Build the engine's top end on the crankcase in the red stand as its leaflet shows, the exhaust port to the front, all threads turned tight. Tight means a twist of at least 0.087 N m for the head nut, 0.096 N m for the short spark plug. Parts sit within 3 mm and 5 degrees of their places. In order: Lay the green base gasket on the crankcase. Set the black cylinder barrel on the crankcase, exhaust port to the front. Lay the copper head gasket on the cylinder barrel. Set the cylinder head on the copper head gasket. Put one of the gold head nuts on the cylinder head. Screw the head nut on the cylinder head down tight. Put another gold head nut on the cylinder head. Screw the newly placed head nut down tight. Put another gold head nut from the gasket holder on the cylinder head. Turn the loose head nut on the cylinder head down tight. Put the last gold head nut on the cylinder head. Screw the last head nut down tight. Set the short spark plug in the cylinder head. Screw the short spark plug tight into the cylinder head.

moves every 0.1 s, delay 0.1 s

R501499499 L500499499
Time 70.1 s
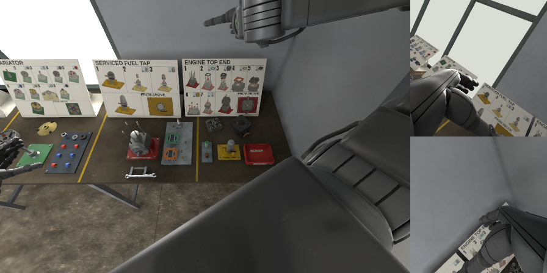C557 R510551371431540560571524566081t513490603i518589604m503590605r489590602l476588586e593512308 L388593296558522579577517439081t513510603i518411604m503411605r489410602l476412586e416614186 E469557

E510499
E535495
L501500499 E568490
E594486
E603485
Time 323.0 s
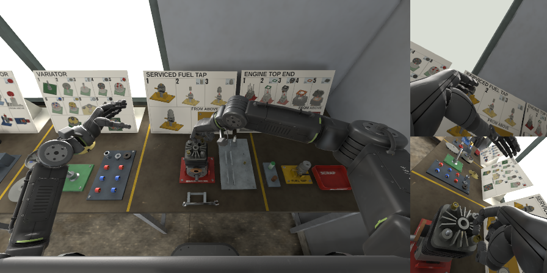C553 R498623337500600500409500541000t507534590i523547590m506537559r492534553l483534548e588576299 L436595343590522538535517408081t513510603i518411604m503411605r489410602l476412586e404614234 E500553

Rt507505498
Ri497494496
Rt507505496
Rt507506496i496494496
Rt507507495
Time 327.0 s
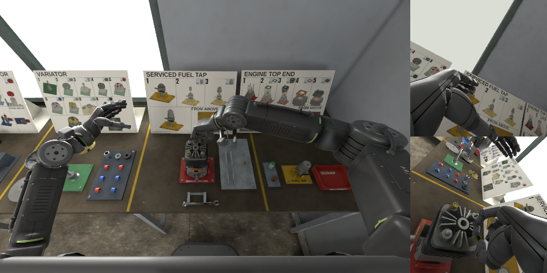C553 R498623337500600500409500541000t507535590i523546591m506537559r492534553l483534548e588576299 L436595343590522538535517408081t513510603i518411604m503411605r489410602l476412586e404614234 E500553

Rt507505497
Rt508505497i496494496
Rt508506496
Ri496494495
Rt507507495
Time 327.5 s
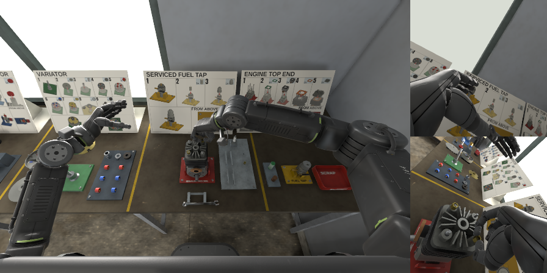C553 R498623337500600500409500541000t511532591i520548592m506537559r492534553l483534548e588576299 L436595343590522538535517408081t513510603i518411604m503411605r489410602l476412586e404614234 E500553

Rt506508495i498493496
hold
Rt502498500i498502500
Rt501495499i498505499
hold
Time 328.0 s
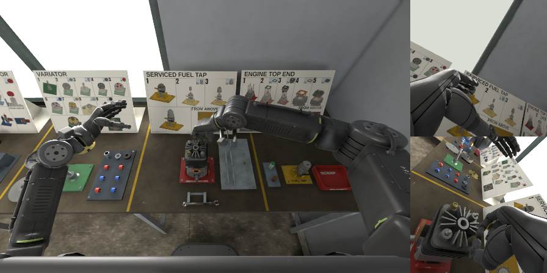C553 R498623337500600500409500541000t515531591i516550592m506537559r492534553l483534548e588576299 L436595343590522538535517408081t513510603i518411604m503411605r489410602l476412586e404614233 E500553

Rt496497500i502503500
R500500499t492500500i507499500
Rt489504500i509496500
Rt492505500i506495500
Rt498506500i501494500
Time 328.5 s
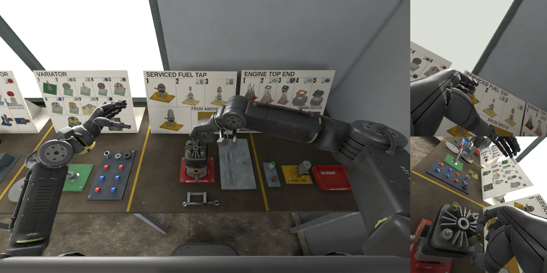C553 R498624337500600500409500541003t506529590i523552591m506537559r492534553l483534548e588576299 L436595343590522538535517408081t513510603i518411604m503411605r489410602l476412586e404614234 E500553

Rt505508499i497493498
Rt508509497i495491496
R501499499t507506498i496494497
Rt507505498
Rt507505497
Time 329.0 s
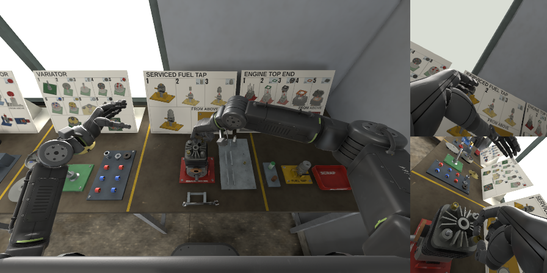C553 R498624337500600500409500541000t507534591i522547591m506537559r492534553l483534548e588576299 L436595343590522538535517408081t513510603i518411604m503411605r489410602l476412586e404614234 E500553

Rt507506496i496494496
Rt507506496
Rt508507495
Ri498493496
hold
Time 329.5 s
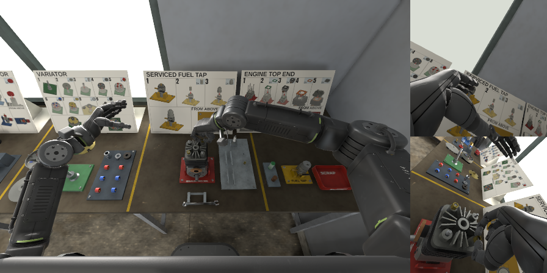C553 R498624337500600500409500541000t513532591i518549592m506537559r492534553l483534548e588576299 L436595343590522538535517408081t513510603i518411604m503411605r489410602l476412586e404614234 E500553

hold
Rt502499499i499501499
Rt502496499i499504499
Rt501495499i498505499
Rt498497500i501503500
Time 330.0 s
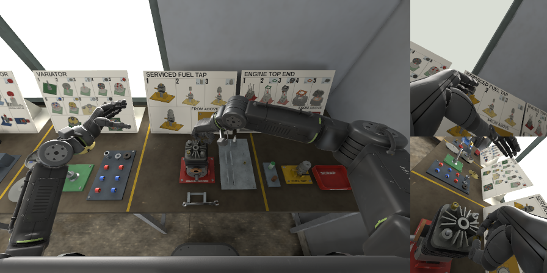C553 R498624337500600500409500541003t516529590i516552591m506537559r492534553l483534548e588576299 L436595343590522538535517408081t513510603i518411604m503411605r489410602l476412586e404614234 E500553

Rt493499500i505501500
Rt490503500i509497500
Rt491505500i508496500
Rt496506500i504495500
Rt502507499i498493498
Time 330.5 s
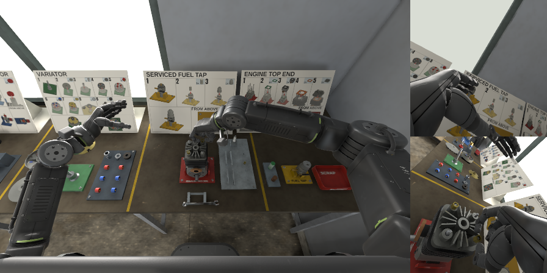C553 R498624337500600500409500541001t505530590i524551591m506537559r492534553l483534548e588576299 L436595343590522538535517408081t513510603i518411604m503411605r489410602l476412586e404614234 E500553

Rt507508498i495491497
Rt507508498i495492497
Rt507505499i496494498
Rt507505498
Rt507505496i496495496
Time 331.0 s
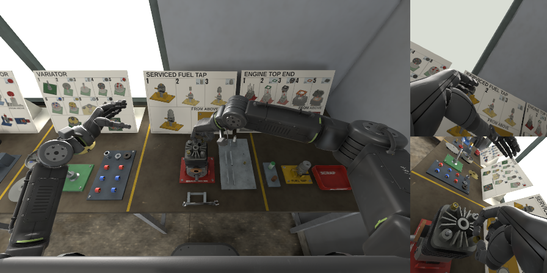C553 R498623337500600500409500541000t507534591i522547592m506537559r492534553l483534548e588576299 L436595343590522538535517408081t513510603i518411604m503411605r489410602l476412586e404614234 E500553

Rt508506496
hold
Rt507507496i497493496
Rt506508495
hold
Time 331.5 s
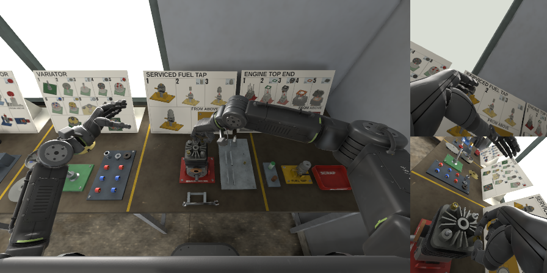C553 R498623337500600500409500541000t512532591i518549592m506537559r492534553l483534548e588576299 L436595343590522538535517408081t513510603i518411604m503411605r489410602l476412586e404614234 E500553

Rt504508495
Rt502498499i500502499
Rt501495499i499505499
Rt500496500i500505500
Rt495498500i503503500
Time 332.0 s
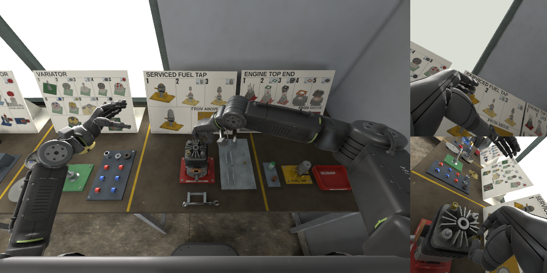C553 R498624337500600500409500541004t516528590i515552591m506537559r492534553l483534548e588576299 L436595343590522538535517408081t513510603i518411604m503411605r489410602l476412586e404614234 E500553

Rt491501500i508499500
Rt490504500i509496500
Rt494505500i506495500
Rt499506499i500494499
Rt505508498i496492498
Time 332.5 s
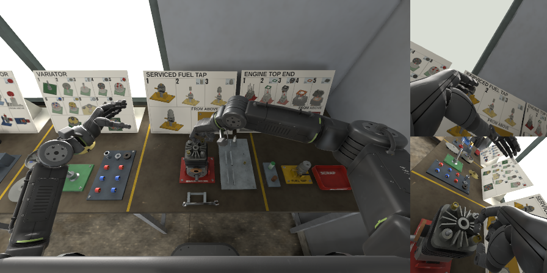C553 R498624337500600500409500541000t505531590i524550591m506537559r492534553l483534548e588576299 L436595343590522538535517408081t513510603i518411604m503411605r489410602l476412586e404614234 E500553

Rt507509497i494491496
Rt507505499i496494498
Rt507505498
Ri498494496
R501501499t507506496i497494496
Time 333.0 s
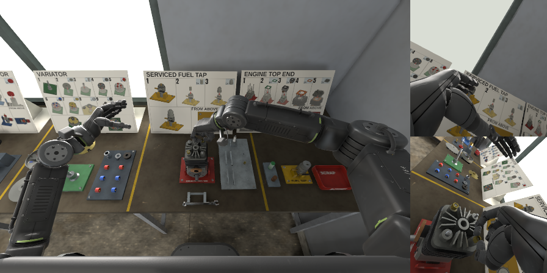C553 R498623337500600500409500541000t508533591i521548592m506537559r492534553l483534548e588576299 L436595343590522538535517408081t513510603i518411604m503411605r489410602l476412586e404614234 E500553

Rt507506496
Rt507507495
Ri498493495
Rt505508496
Rt505508496i499492496
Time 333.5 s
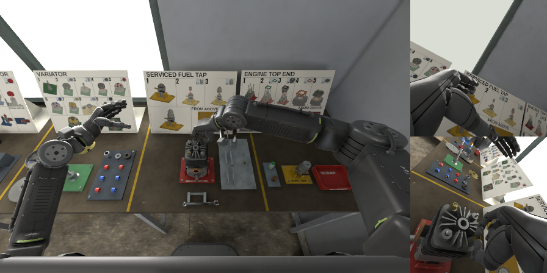C553 R498623337500600500409500541000t512532590i518549592m506537559r492534553l483534548e588576299 L436595343590522538535517408081t513510603i518411604m503411605r489410602l476412586e404614234 E500553

Rt502498500i498501500
Rt502495500i499504500
Ri499505500
Rt497497500i502503500
Rt493500500i506500500
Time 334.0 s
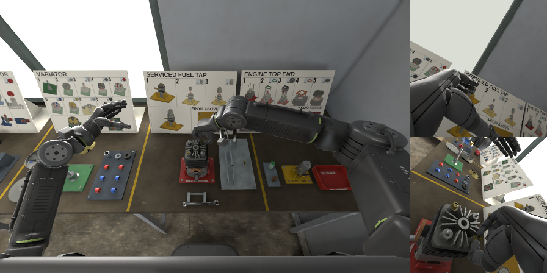C553 R498624337500600500409500541005t516528590i515553592m506537559r492534553l483534548e588576299 L436595343590522538535517408081t513510603i518411604m503411605r489410602l476412586e404614234 E500553

Rt490503500i509497500
Rt491505500i507496500
Rt497506499i503495499
Rt503507499i498493498
Rt507509497i495491496
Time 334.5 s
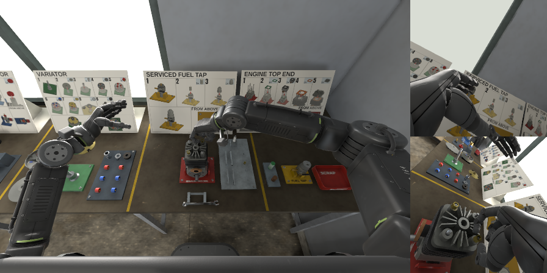C553 R498624337500600500409500541000t505532590i524549591m506537559r492534553l483534548e588576299 L436595343590522538535517408081t513510603i518411604m503411605r489410602l476412586e404614234 E500553

Rt507506498i495493497
Rt507505498
hold
Rt507505496
Rt507506496i497494496
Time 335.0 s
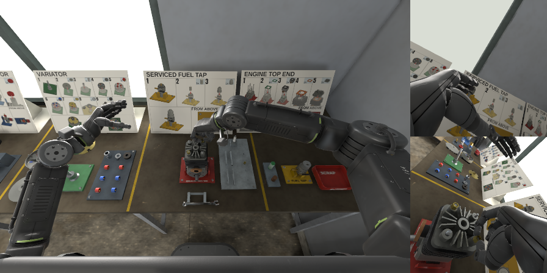C553 R498623337500600500409500541000t508533591i521548592m506537559r492534553l483534548e588576299 L436595343590522538535517408081t513510603i518411604m503411605r489410602l476412586e404614234 E500553

hold
Rt507507496i497493496
Rt506508495
hold
Rt502500499i498500499
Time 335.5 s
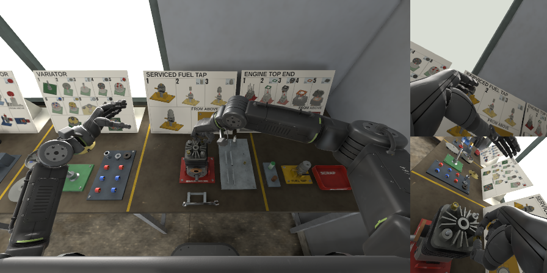C553 R498624337500600500409500541000t514531591i517549592m506537559r492534553l483534548e588576299 L436595343590522538535517408081t513510603i518411604m503411605r489410602l476412586e404614234 E500553

Rt502497499i498503499
Rt501495499i498505499
Rt499496500i500504500
Rt494498500i504502500
Rt490502500i508498500
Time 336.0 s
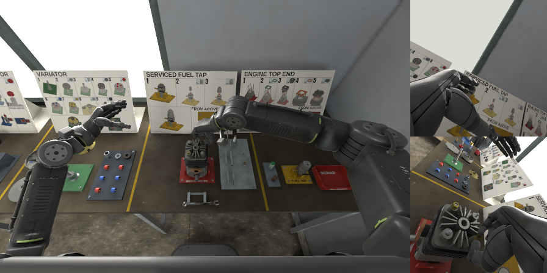C553 R498624337500600500409500541007t515527590i515554591m506537559r492534553l483534548e588576299 L436595343590522538535517408081t513510603i518411604m503411605r489410602l476412586e404614234 E500553

Rt490505500i508496500
Rt495506500i505495500
Rt501507499i500493499
Rt506508498i496491497
Rt507508497i494491496
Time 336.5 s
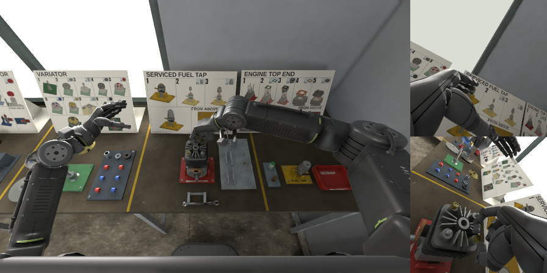C553 R498624337500600500409500541000t505533590i524549591m506537559r492534553l483534548e588576299 L436595343590522538535517408081t513510603i518411604m503411605r489410602l476412586e404614234 E500553

Rt507505498i496494497
Ri496495497
hold
Rt507506497
Rt507506496i497493496
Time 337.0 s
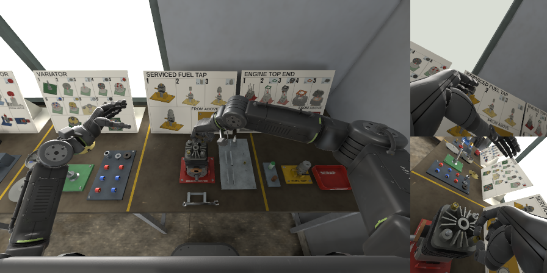C553 R498623337500600500409500541000t509533591i520548592m506537559r492534553l483534548e588576299 L436595343590522538535517408081t513510603i518411604m503411605r489410602l476412586e404614234 E500553

Rt507507495
Ri497493495
Rt505508496
Rt505508496i500492496
Rt502498500i500501500
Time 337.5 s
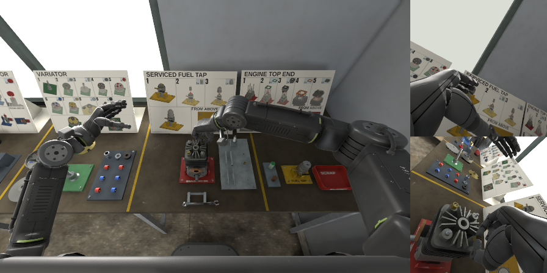C553 R498624337500600500409500541000t514531590i515550592m506537559r492534553l483534548e588576299 L436595343590522538535517408081t513510603i518411604m503411605r489410602l476412586e404614234 E500553

Rt501495500i499504500
Ri499505500
Rt496497500i503503500
Rt492501500i507500500
Rt490504500i510496500
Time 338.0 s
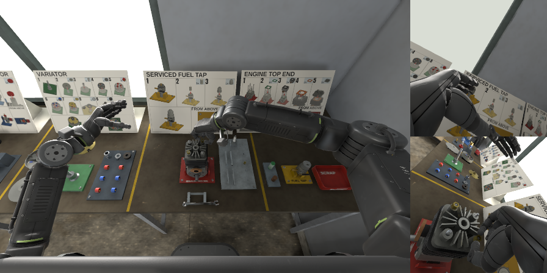C553 R498624337500600500409500541007t515527590i515554592m506537559r492534553l483534548e588576299 L436595343590522538535517408081t513510603i518411604m503411605r489410602l476412586e404614234 E500553

Rt492505499i506495499
Rt498506499i501494499
Rt504508498i496493497
Rt508509498i495491497
Rt507505499i496494498
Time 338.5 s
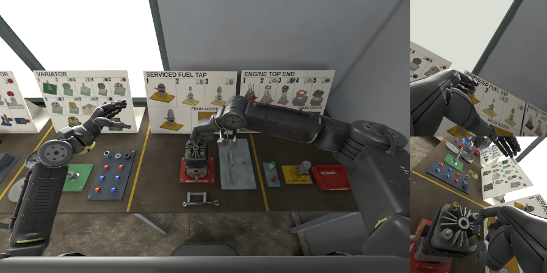C553 R498624337500600500409500541000t506534589i523547591m506537559r492534553l483534548e588576299 L436595343590522538535517408081t513510603i518411604m503411605r489410602l476412586e404614234 E500553

Rt507505498
R501501499i496494496
Rt507505496
Rt507506496i497494496
R501501499t507507495
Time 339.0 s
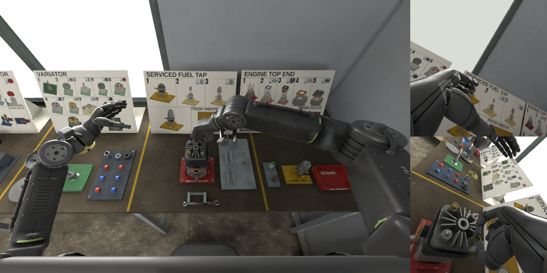C553 R498623337500600500409500541000t510532591i520548592m506537559r492534553l483534548e588576299 L436595343590522538535517408081t513510603i518411604m503411605r489410602l476412586e404614234 E500553

Ri497493496
Rt506508496
Rt505508496
Rt502499499i499501499
Rt502496499i500504499
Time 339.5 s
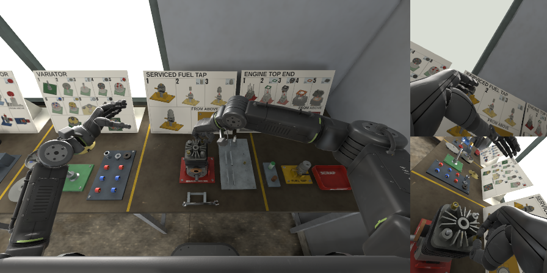C553 R498624337500600500409500541000t514531590i515549592m506537559r492534553l483534548e588576299 L436595343590522538535517408081t513510603i518411604m503411605r489410602l476412586e404614234 E500553

Rt501495500i499505500
Rt498497500i501503500
Rt493499500i505501500
Rt490503500i509497500
Rt490505500i508496500
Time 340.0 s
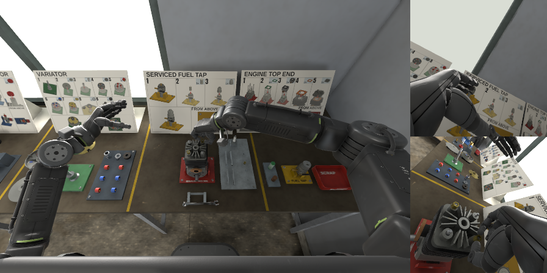C553 R498624337500600500409500541006t513527590i517554592m506537559r492534553l483534548e588576299 L436595343590522538535517408081t513510603i518411604m503411605r489410602l476412586e404614234 E500553

Rt496506500i504495500
Rt502507499i499493498
Rt507508498i495491497
Rt507508497i495492496
Rt507505498i496494497
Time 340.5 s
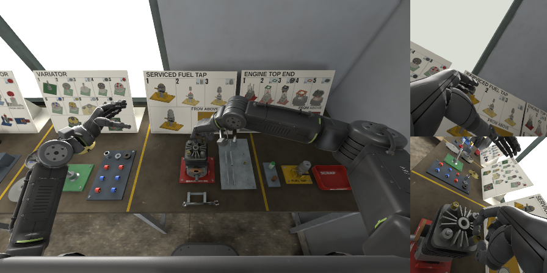C553 R498624337500600500409500541000t507535590i523546591m506537559r492534553l483534548e588576299 L436595343590522538535517408081t513510603i518411604m503411605r489410602l476412586e404614234 E500553

Ri496494497
Rt508505497
Ri497494496
Rt507507495i497494495
Rt507507495
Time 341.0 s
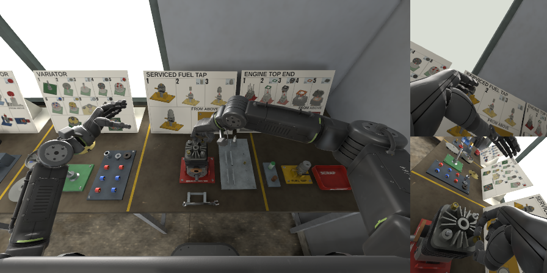C553 R498624337500600500409500541000t510532591i520548592m506537559r492534553l483534548e588576299 L436595343590522538535517408081t513510603i518411604m503411605r489410602l476412586e404614234 E500553

hold
Rt506508496i499492496
hold
Rt501498500i498502500
Rt501495500i499505500
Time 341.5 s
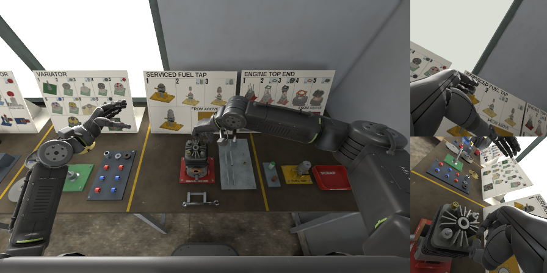C553 R498624337500600500409500541000t515531591i516549592m506537559r492534553l483534548e588576299 L436595343590522538535517408081t513510603i518411604m503411605r489410602l476412586e404614233 E500553

Rt499495500i500505500
Rt496497500i504502500
Rt492501500i508499500
Rt490504500i509496500
Rt493506499i505495499
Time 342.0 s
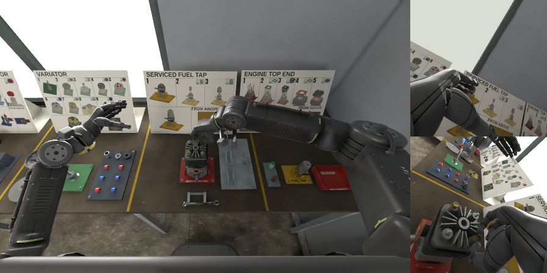C553 R498624337500600500409500541006t511527591i519554592m506537559r492534553l483534548e588576299 L436595343590522538535517408081t513510603i518411604m503411605r489410602l476412586e404614234 E500553

Rt499507499i500494499
Rt505508498i496492497
Rt508509497i495491496
Rt507505498i496494497
hold
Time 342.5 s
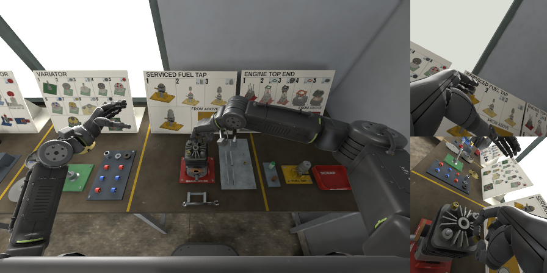C553 R498624337500600500409500541000t507535590i523546591m506537559r492534553l483534548e588576299 L436595343590522538535517408081t513510603i518411604m503411605r489410602l476412586e404614234 E500553

Rt507505497
Rt507505496i496494496
Rt507506496
Rt508507496
Ri498493496
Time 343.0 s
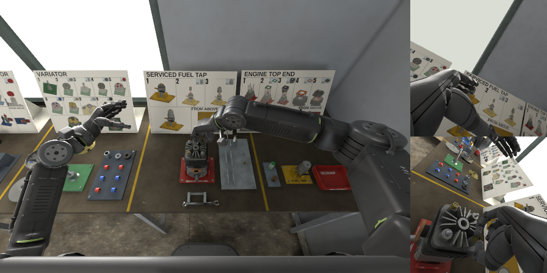C553 R498624337500600500409500541000t510532591i519549592m506537559r492534553l483534548e588576299 L436595343590522538535517408081t513510603i518411604m503411605r489410602l476412586e404614234 E500553

hold
Rt505508495
Rt502499499i499501499
Rt502496499i499504499
Rt501495500i499505500
